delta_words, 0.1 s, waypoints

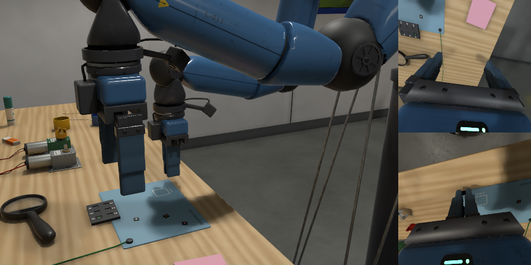R -63 347 790, 1 100 0, 39 0 -92, 9. L -100 197 457, 0 100 0, 41 0 -91, 94. Camera 380, 0 31 95, 100 1 0

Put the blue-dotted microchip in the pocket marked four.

R left 48 up 7 near 40 tipaway 0 close 2 L left 1 down 1
